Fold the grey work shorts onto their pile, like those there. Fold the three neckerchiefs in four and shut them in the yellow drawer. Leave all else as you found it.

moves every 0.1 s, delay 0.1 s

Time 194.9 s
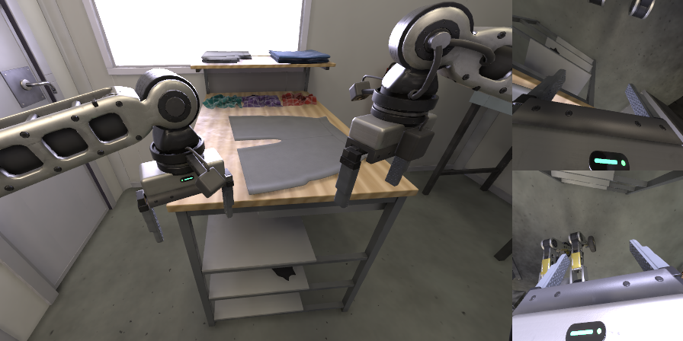C535 R545559317500600500590500544110e609526292 L472574314500600500410500456110e415532272 E473534

hold
E490499
E466496
E433492
E401488
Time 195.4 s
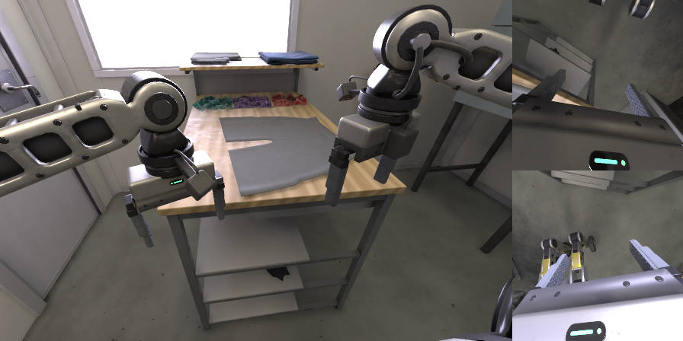C534 R534559322500600500584500554110e601526305 L462575310500600500416500446110e410533262 E467533

E378486
E371485
E381486
E406489
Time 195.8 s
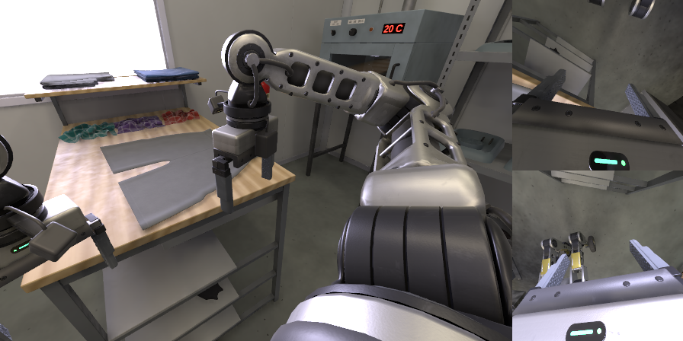C531 R488561328500600500552500586110e556528342 L429576286500600500448500415110e404534219 E441530

E442493
hold
hold
hold
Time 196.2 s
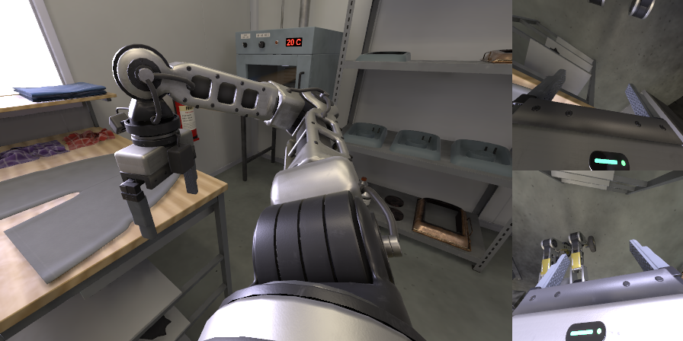C529 R463561322500600500528500596110e524528353 L416577266500600500472500404110e408535195 E426529

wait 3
E501500
E512500
E532500
E560500
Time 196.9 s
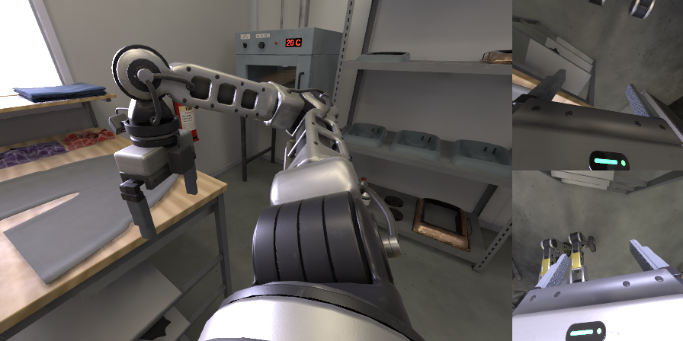C529 R464561323500600500530500595110e526528352 L417577267500600500470500405110e408535197 E427529

E588500
E615500
E638500
E656500
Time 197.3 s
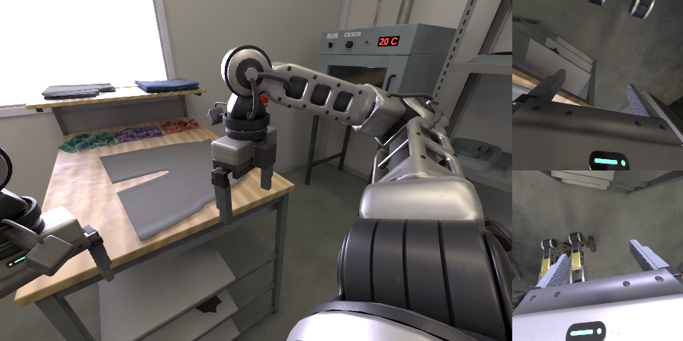C529 R502561328500600500563500578110e571528333 L438577294500600500437500422110e404535232 E449529

E668500
E674500
E673500
E666500
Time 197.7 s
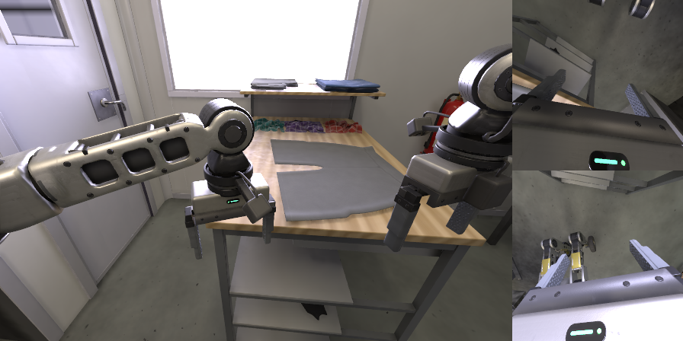C529 R568561300500600500598500517110e623528258 L497577317500600500401500483110e431535292 E490529

E653500
E634500
E610500
E582500
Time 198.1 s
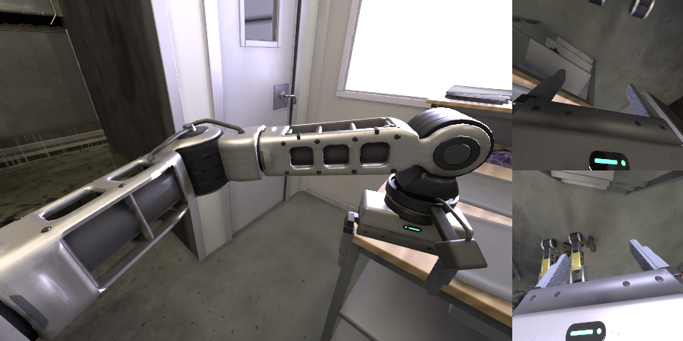C529 R600561237500600500586500450110e614528170 L556577296500600500414500550110e489535320 E530529

E552500
hold
hold
hold
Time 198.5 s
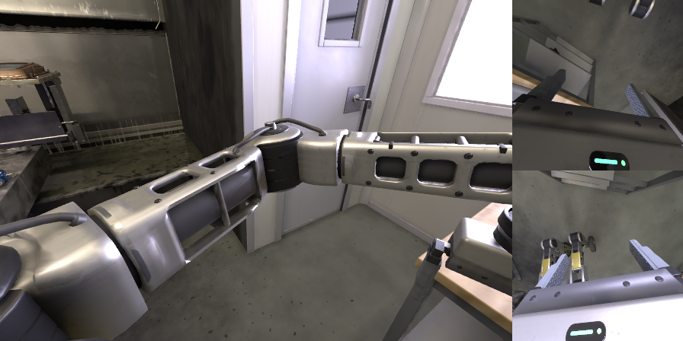C529 R600561219500600500576500435110e603528150 L567577284500600500424500565110e506535320 E540529

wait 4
E492500
E474500
E447500
E418500
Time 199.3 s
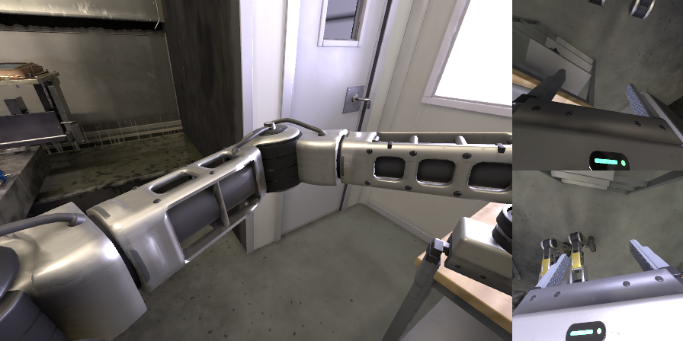C529 R600561222500600500578500437110e605528153 L566577286500600500422500563110e504535320 E538529

E390500
E367500
E348500
E336500
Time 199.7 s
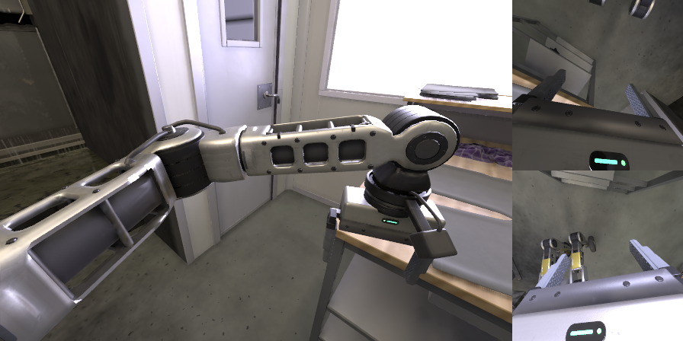C529 R593561263500600500596500474110e625528202 L536577308500600500404500526110e465535315 E515529

E329500
E330500
E337500
E351500
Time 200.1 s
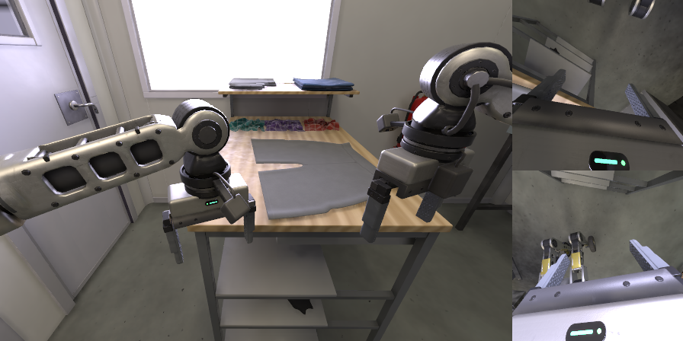C529 R546561317500600500590500543110e610528291 L473577313500600500410500457110e415535272 E474529

E371500
E396500
E425500
E456500
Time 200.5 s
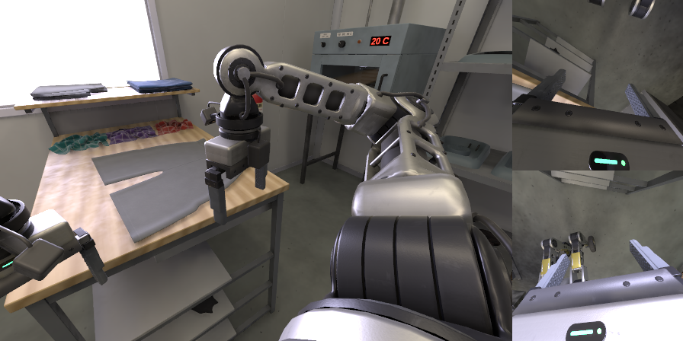C529 R487561328500600500551500586110e554528342 L428577285500600500449500414110e404535218 E440529

hold
hold
hold
hold
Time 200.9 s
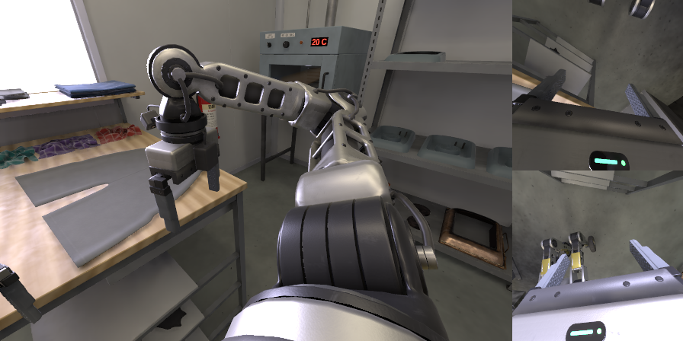C529 R472561325500600500537500593110e536528350 L420577274500600500463500407110e406535204 E431529

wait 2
E502500
E515501
E542504
E575507
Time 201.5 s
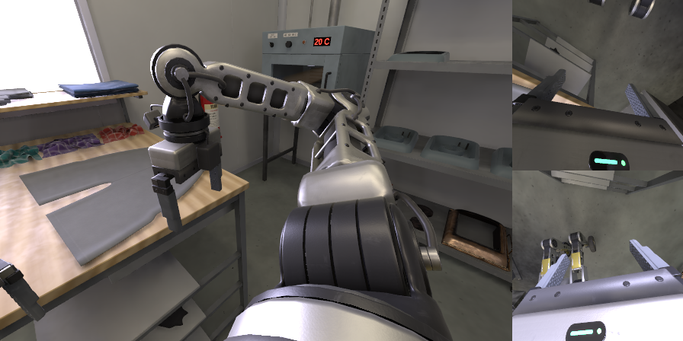C529 R475561326500600500540500592110e540528349 L422577276500600500460500408110e405534207 E433529

E607511
E632513
E647515
E650515
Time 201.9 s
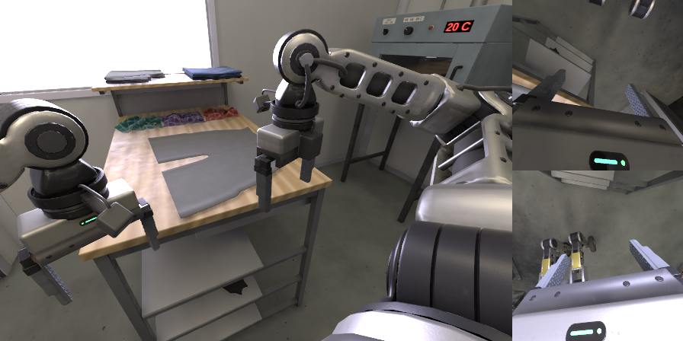C532 R520560326500600500576500565110e589527318 L451576304500600500424500435110e406533249 E459531

E641514
E620512
E590509
E554505
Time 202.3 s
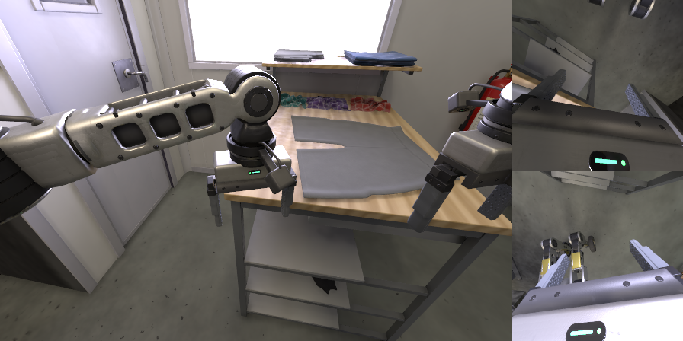C535 R572559297500600500599500513110e624526253 L502574317500600500401500488110e434532296 E492535

hold
hold
hold
hold
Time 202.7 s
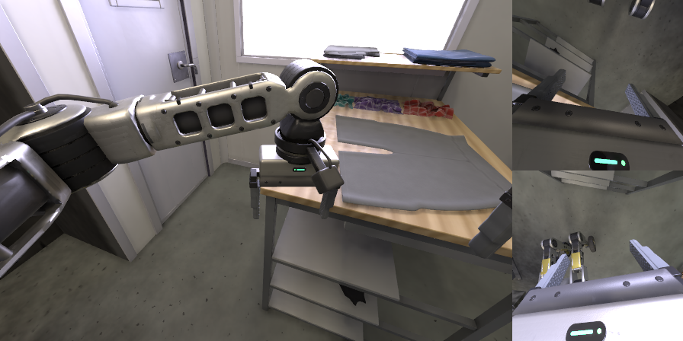C536 R581559287500600500600500499110e627526236 L514574316500600500400500501110e444532304 E500535

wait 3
B500500496
B500500489
B500500481
B500500473
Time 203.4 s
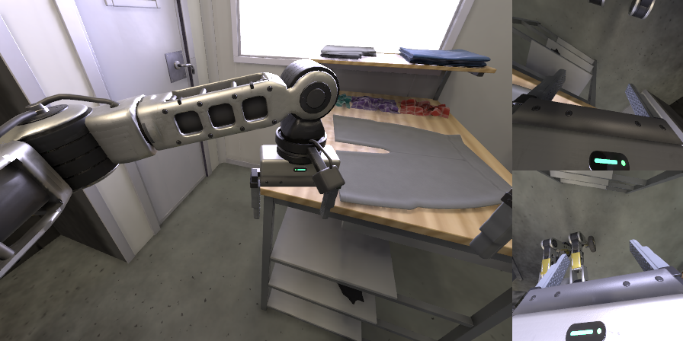C536 R581559287500600500600500499110e627525237 L514574316500600500400500501110e443532304 E500535

B500500465
R501500499 L501500500 B500500458
B500500451
B500500444
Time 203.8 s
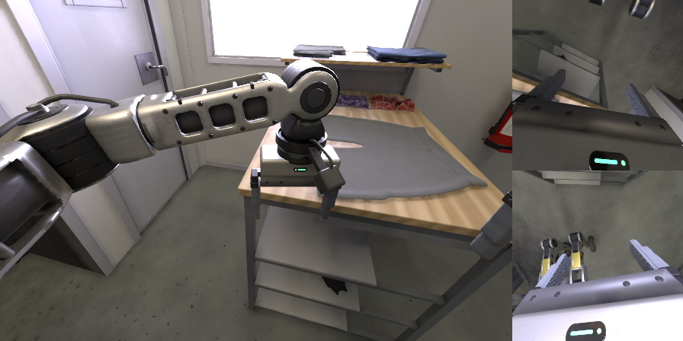C536 R581559286500600500600500499110e627526238 L514574316500600500400500501110e443532303 E500535

B500500439
B500500434
B500500429
B500500424
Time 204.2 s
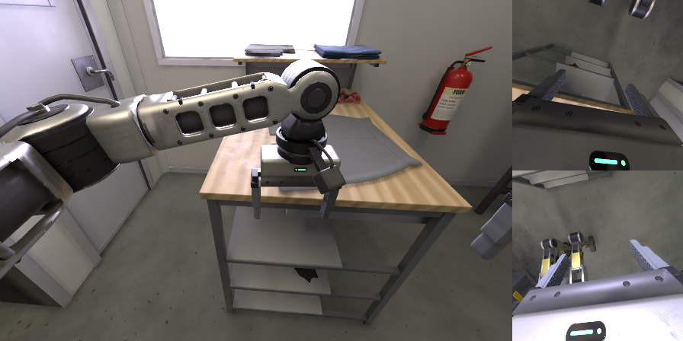C536 R581559286500600500600500499110e626526239 L514574316500600500400500501110e442532303 E500535

L501500500 B500500421
B500500419
B500500417
B500500415
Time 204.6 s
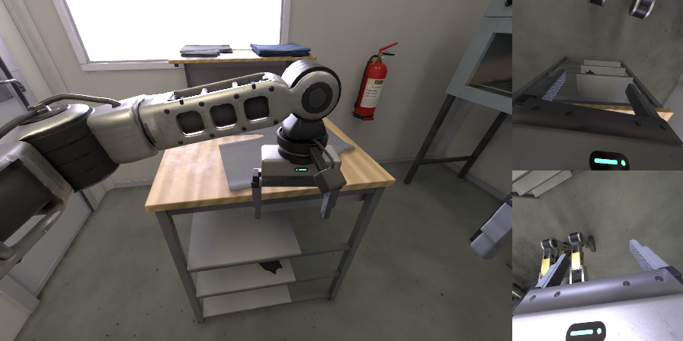C536 R581559286500600500600500499110e626526239 L514574316500600500400500501110e442532302 E500535

R500500499 B500500415
B500500416
R500500500 B500500417
B500500419
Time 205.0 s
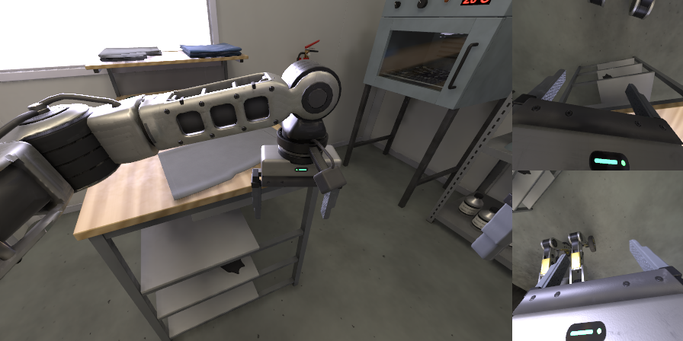C536 R581559286500600500600500499110e626526239 L514574316500600500400500501110e442532302 E500535

B500500422
B500500425
B500500429
B500500434
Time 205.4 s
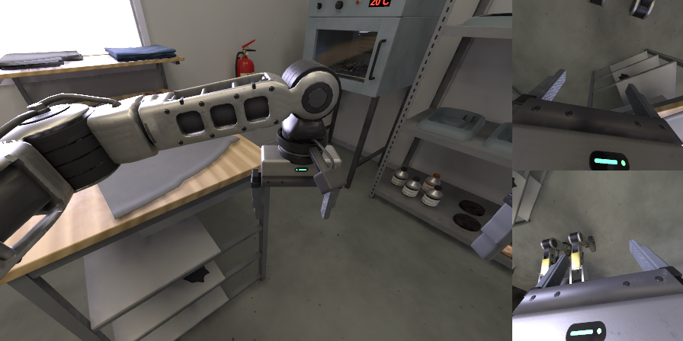C536 R581559286500600500600500499110e626526239 L514574316500600500400500501110e442532303 E500535

B500500440
B500500446
L499500500 B500500452
B500500459
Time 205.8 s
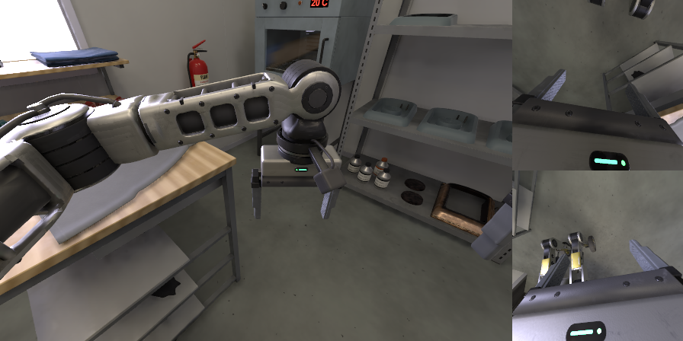C536 R581559286500600500600500499110e627526238 L514574316500600500400500501110e443532303 E500535

B500500467
R499500501 B500500475
B500500482
L499500500 B500500490
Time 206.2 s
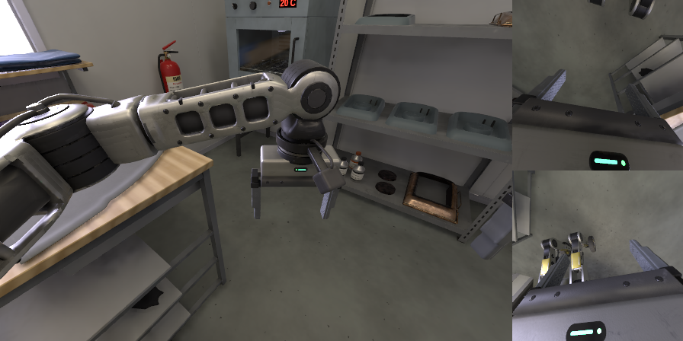C536 R581559287500600500600500499110e627526236 L514574316500600500400500501110e444532304 E500535

B502500497
B511500500
B524500500
B538500500
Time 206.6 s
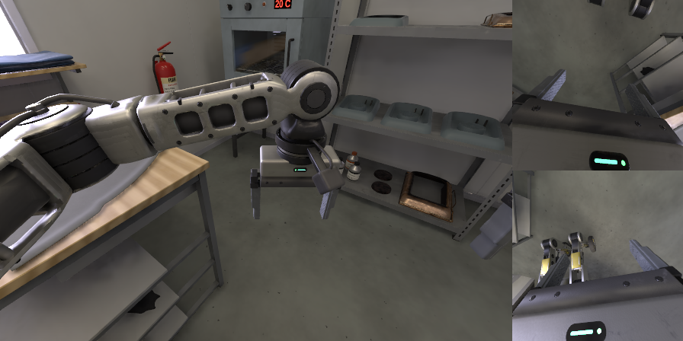C536 R581559287500600500600500499110e627526235 L514574316500600500400500501110e444532304 E500535

B549500500
B557500500
B561500500
R500500501 B563500500
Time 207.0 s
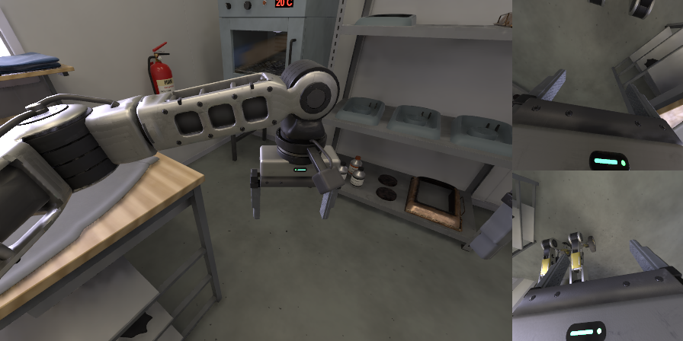C536 R581559287500600500600500499110e627526232 L514574316500600500400500501110e444532301 E500535

B563500500
B559500500
B551500500
B541500500
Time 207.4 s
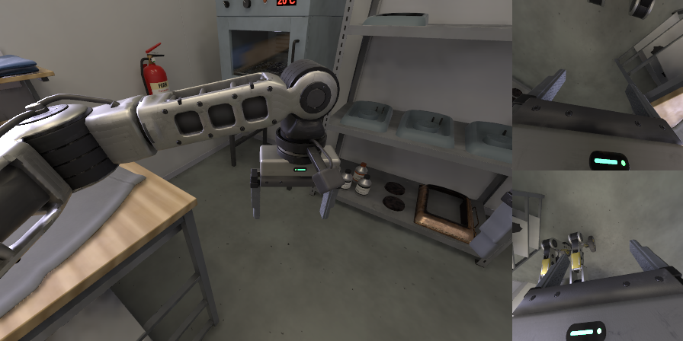C536 R581559287500600500600500499110e627525233 L514574316500600499400500501110e444532301 E500535

B530500500
B517500500
B505500502
B499500508
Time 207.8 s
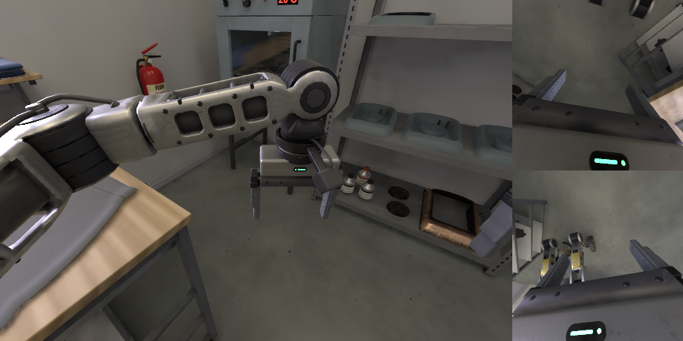C536 R581559287500600500600500499110e627525235 L514574316500600499400500501110e444532304 E500535

B499500517
B500500528
R499500501 L499500501 B500500538
B500500547
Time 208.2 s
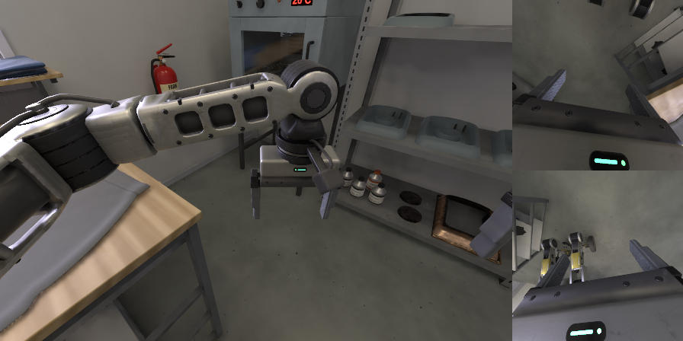C536 R581559287500600500600500499110e627526234 L514574316500600500400500501110e445532305 E500535

L499500500 B501500554
B501500561
R500500501 B500500568
B500500574
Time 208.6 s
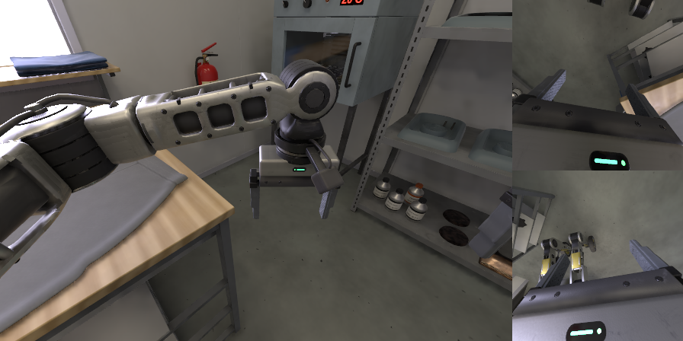C536 R581559287500600500600500499110e627525232 L514574316500600500400500501110e446532305 E500535

R499500500 L499500500 B500500577
B500500580
B500500582
B500500582
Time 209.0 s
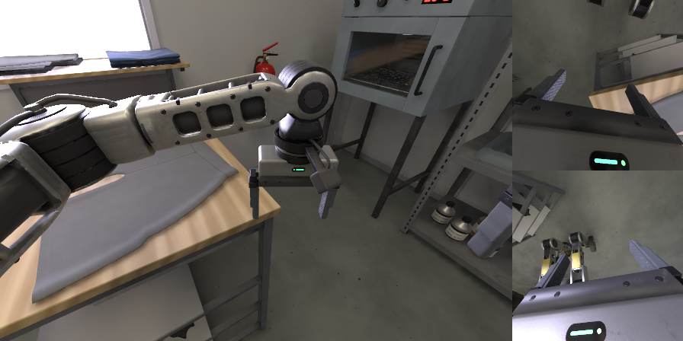C536 R580559287500600500600500499110e627525232 L514574316500600500400500501110e446532306 E500535

B500500580
B500500578
B500500575
B500500571
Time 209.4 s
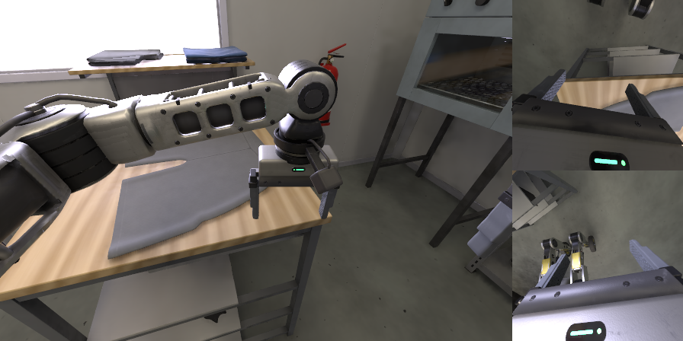C536 R580559287500600500600500499110e627525232 L514574316500600500400500501110e446532306 E500535

B500500565
B500500558
B500500550
R501500500 B500500541
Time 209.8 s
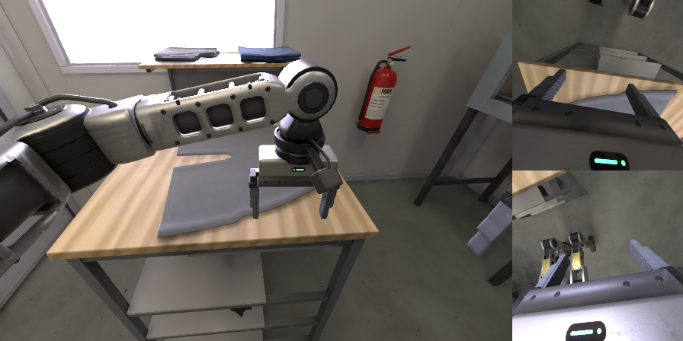C536 R580559287500600500600500499110e627525234 L514574316500600500400500501110e445532305 E500535

L501500500 B500500532
R501500499 B500500522
B500500512
L501499499
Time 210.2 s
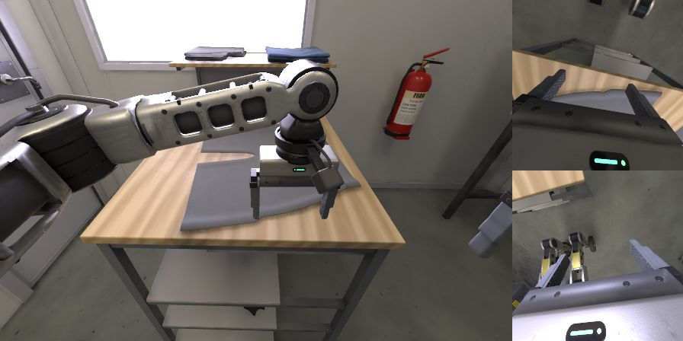C536 R581559287500600500600500499110e627525235 L514574316500600500400500501110e444532304 E500535

hold
hold
hold
L497500501500502500500
L493500503500505500495
